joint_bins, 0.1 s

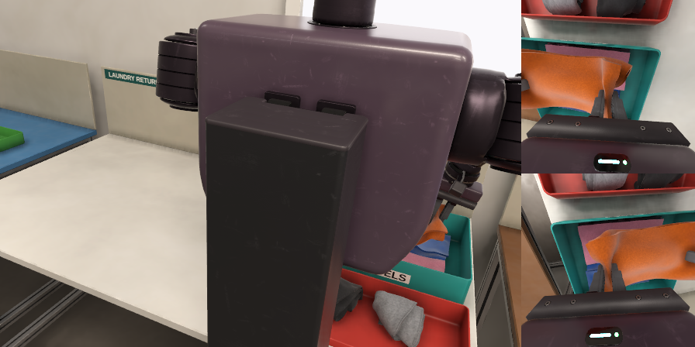R joints 73 52 -84 103 -73 -10 137, 478 -183 996, 10 17 -98, -2 98 17, 11. L joints 78 22 -91 93 -74 -13 158, 476 1 995, 10 -16 -98, 2 99 -16, 11. Torso joints 860. Base. Camera -450 -121 1498, 83 35 -44, 41 -91 5

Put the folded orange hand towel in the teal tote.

124 124 125 122 132 123 127 14 124 126 125 121 133 126 122 16 128 128 128 128
